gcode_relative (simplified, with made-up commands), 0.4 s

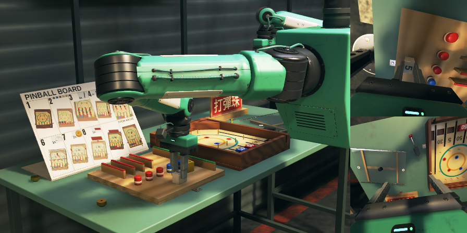R 520 -399 249, 0 -1 -100, 0 100 -1, 110. L 391 276 24, 0 0 -100, 100 -1 0, 25. Base. Camera -506 1270 519, 66 -72 -23, -74 -67 -2

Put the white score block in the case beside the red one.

T2 G91 G1 X0.0 Y-1.9 Z5.8 A0.0 B0.0 C0.0 S0.0
